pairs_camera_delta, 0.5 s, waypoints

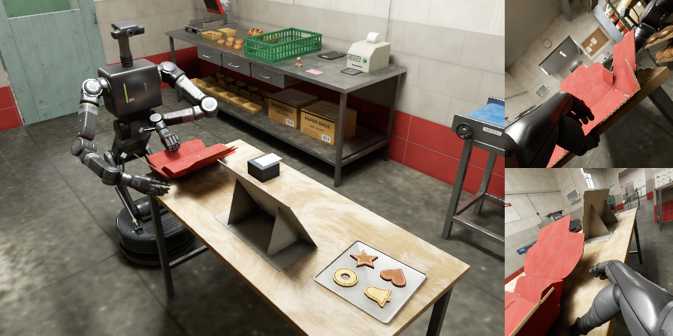R -428 69 1940, 64 10 76, 72 26 -64, 96, tips 16 -12 123, 21 106 124, 4 106 125, -12 107 121, -28 103 103. L -429 -84 2204, 36 93 2, -39 13 91, 26, tips 16 -24 124, 21 -64 125, 4 -65 125, -12 -64 122, -28 -71 109. Base. Camera 1879, -4 -86 -50

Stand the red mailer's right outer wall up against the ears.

R: position x=+28 y=-14 z=+27 rotation rx=-1.1 ry=-9.4 rz=-4.9 thumb thumb_x=+0 thumb_y=+0 thumb_z=+0 index index_x=+0 index_y=+0 index_z=+0 middle middle_x=+0 middle_y=+0 middle_z=+0 ring ring_x=+0 ring_y=+0 ring_z=+0 little little_x=+0 little_y=+1 little_z=-1 | L: position x=+5 y=-1 z=-7 rotation rx=+3.7 ry=-0.8 rz=+2.5 grip=-17 thumb thumb_x=-1 thumb_y=-8 thumb_z=+0 index index_x=+0 index_y=+10 index_z=+0 middle middle_x=+0 middle_y=+10 middle_z=+0 ring ring_x=+0 ring_y=+12 ring_z=+0 little little_x=+0 little_y=+10 little_z=+0 | base forward=+0 left=+0 turn_left=+0.0
